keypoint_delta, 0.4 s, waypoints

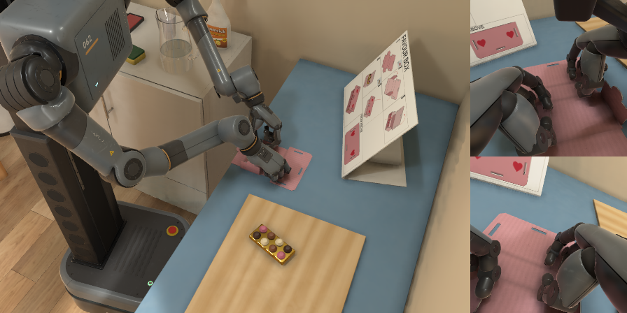R 121 1135 925, 11 97 23, 83 4 -55, 4, tips 19 32 108, 25 60 109, 6 44 75, -13 40 66. L 92 1119 1014, -18 89 -43, -95 -4 31, 1, tips 15 -34 106, 25 -59 109, 6 -44 73, -13 -40 65. Base. Camera 1136, 0 76 66, 100 0 0

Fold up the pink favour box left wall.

R500504500495501502503501497t497497502i500500499m500500499r500500500 L501514502497500502506501500t502502502i500499500m500500501r500500500 B500500500
